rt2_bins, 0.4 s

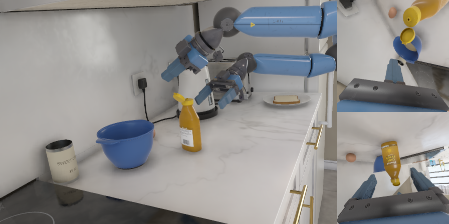R 631 -267 136, 83 37 -42, -41 91 0, 94. L 784 -193 255, 66 -46 -59, 7 82 -57, 0. Camera 1008 679 408, -23 -93 -28, -96 27 -11

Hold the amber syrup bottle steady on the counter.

0 155 140 110 128 128 130 0 129 129 127 126 129 130 255
